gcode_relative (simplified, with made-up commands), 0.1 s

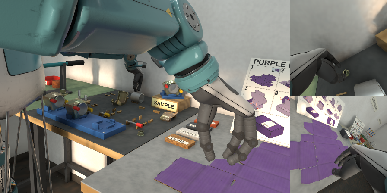R 520 -237 146, 0 0 -100, 100 0 0, 17, tips 15 31 124, 21 62 126, 4 63 125. L 432 650 45, 0 0 -100, -41 -91 0, 14, tips 15 -26 124, 15 -67 126, 6 -44 74. Base. Camera 352 -596 335, 10 96 -25, 99 -8 6

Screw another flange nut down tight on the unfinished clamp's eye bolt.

T1 G91 G1 X0.0 Y0.0 Z0.0 A0.0 B0.0 C0.0 S17.2
T2 G91 G1 X0.5 Y0.1 Z-4.5 A-0.1 B-0.1 C0.2 S14.3
